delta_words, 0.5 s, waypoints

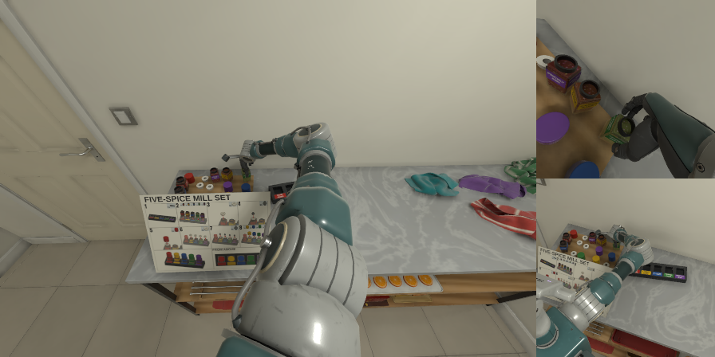R -118 631 691, 1 100 0, -29 0 96, 56, tips 15 11 124, 24 82 126, 6 82 125, -10 40 66, -21 39 60. Base. Head -70 45. Camera 707, 0 71 71, 100 0 0

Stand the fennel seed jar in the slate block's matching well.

R right 1 up 1 near 2 open 1t500500500i500500500m500500500r500500501l500500500 B500500500 E500500
